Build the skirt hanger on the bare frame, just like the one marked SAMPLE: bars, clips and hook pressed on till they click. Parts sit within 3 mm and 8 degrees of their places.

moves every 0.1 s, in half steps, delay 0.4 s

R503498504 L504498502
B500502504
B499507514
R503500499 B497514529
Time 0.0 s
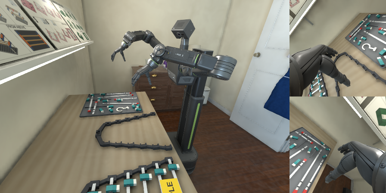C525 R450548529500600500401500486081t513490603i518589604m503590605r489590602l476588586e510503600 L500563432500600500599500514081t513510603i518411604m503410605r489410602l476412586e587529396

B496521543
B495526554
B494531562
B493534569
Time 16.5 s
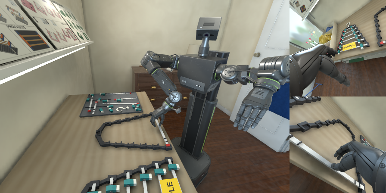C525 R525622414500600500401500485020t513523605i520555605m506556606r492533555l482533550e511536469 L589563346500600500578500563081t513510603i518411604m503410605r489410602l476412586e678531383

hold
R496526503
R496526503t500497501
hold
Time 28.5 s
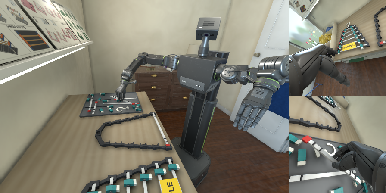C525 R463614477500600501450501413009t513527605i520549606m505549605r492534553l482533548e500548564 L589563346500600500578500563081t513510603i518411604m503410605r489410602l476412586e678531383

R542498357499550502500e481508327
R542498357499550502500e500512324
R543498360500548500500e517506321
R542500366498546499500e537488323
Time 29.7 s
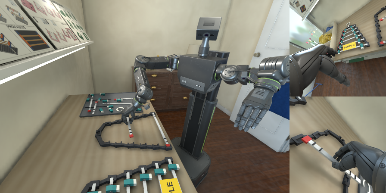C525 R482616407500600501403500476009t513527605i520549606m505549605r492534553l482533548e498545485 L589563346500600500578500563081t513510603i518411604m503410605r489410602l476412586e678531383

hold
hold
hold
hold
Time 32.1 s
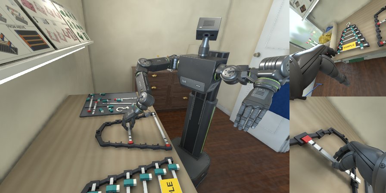C525 R482622405498600502402498479009t513527605i520549606m505549605r492534553l482533548e501549480 L589563346500600500578500563081t513510603i518411604m503410605r489410602l476412586e678531383

R500502504t500501500i500499500
Rt500499500i500501500m500501500
Ri500502500
Rt500498500i500503500m500502500
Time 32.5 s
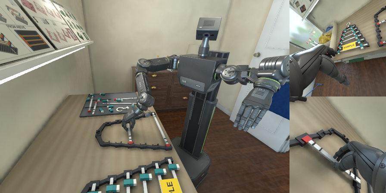C525 R483624404498600499402498479009t513527605i520549606m505549605r492534553l482533548e501550480 L589563346500600500578500563081t513510603i518411604m503410605r489410602l476412586e678531383

Rt500497500i500503500m500503500
Rt500496500i500505500m500505500
Rt500499500r500500501l500500501
hold
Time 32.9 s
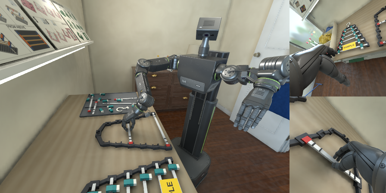C525 R483624405498600497402498479012t512526605i520550606m505550605r492534553l482533548e500550481 L589563346500600500578500563081t513510603i518411604m503410605r489410602l476412586e678531383

Rr500500502
Rl501500501
hold
hold
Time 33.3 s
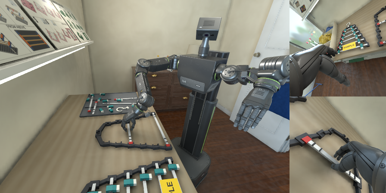C525 R483624405498600497402498479019t512523605i520555606m505554605r492534554l482533549e500550481 L589563346500600500578500563081t513510603i518411604m503410605r489410602l476412586e678531383

R501494503
R501488503
R499486502501500498500
R496486503
R486490504504500497500
R479494505
R479498505
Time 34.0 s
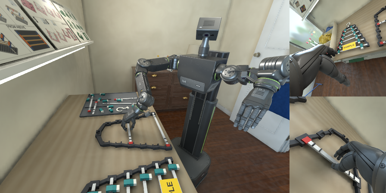C525 R483623405498600498402498479019t512523605i520555606m505555606r492534555l482533550e500550481 L589563346500600500578500563081t513510603i518411604m503410605r489410602l476412586e678531383

R482502504501500498500
R489510503
R496516503
R501522503
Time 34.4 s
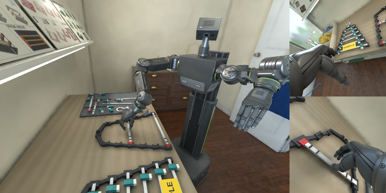C525 R480621405500600499402500479019t512523605i520555606m505555606r492534555l482533550e500549481 L589563346500600500578500563081t513510603i518411604m503410605r489410602l476412586e678531383

R501528503t501500500
R498530504
R498530504502500501500
hold
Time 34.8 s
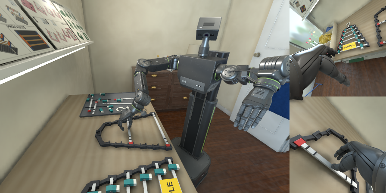C525 R479622405500600500402500479019t512524605i520555606m505555606r492534555l482533550e500550481 L589563346500600500578500563081t513510603i518411604m503410605r489410602l476412586e678531383

hold
Rt502498501
R496526503
R496518503
R496508503t502497502e503496495
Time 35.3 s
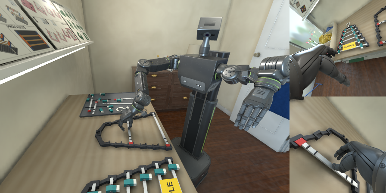C525 R479623405501600499402501479018t512525604i520555606m505555606r492534555l482533550e500551481 L590563347500600500578500563081t513510603i518411604m503410605r489410602l476412586e678531383

R499500502
R501492503
R503490504
hold
R503494504t500501500
Rt499502499
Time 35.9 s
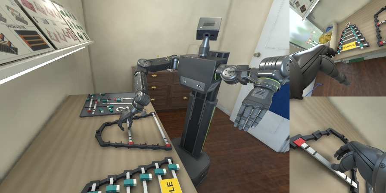C525 R478623405501600500402501479020t512523605i520555606m505555606r492534555l482533550e500550481 L589563346500600500578500563081t513510603i518411604m503410605r489410602l476412586e678531383

hold
hold
hold
R501494503
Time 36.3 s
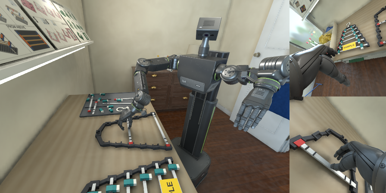C525 R479622405500600500402500479021t514522606i520555606m505555606r492534555l482533550e500549481 L589563346500600500578500563081t513510603i518411604m503410605r489410602l476412586e678531383

R501486503
R501474503
R501464503
R499466502
R499476502
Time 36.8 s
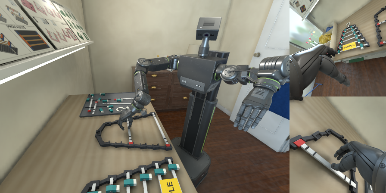C525 R479621405500600500402500479019t513524605i520555606m505555606r492534555l482533550e500549481 L589563346500600500578500563081t513510603i518411604m503410605r489410602l476412586e678531383

R501488503
hold
hold
hold
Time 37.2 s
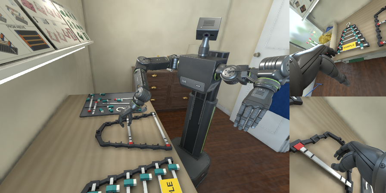C525 R478616405500600500402500479019t513524605i520555606m505555606r492534555l482533550e499546482 L589563346500600500578500563081t513510603i518411604m503410605r489410602l476412586e678531383

B504500500
B514499499
B526498497
B535497496
B535498497
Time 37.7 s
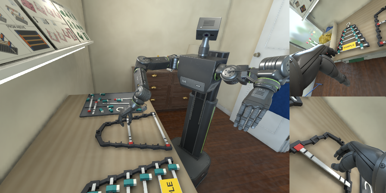C525 R479615405500600500402500479019t513524605i520555606m505555606r492534555l482533550e499546483 L589563346500600500578500563081t513510603i518411604m503410605r489410602l476412586e678531383

B528498498
B514499499
hold
hold
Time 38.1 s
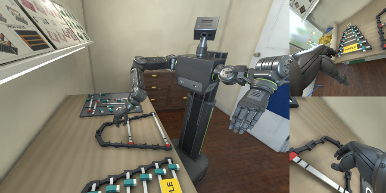C525 R470615401500600500402500480019t513524605i520555606m505555606r492534555l482533550e491546478 L581563341500600500578500562081t513510603i518411604m503410605r489410602l476412586e669531377

hold
hold
hold
hold
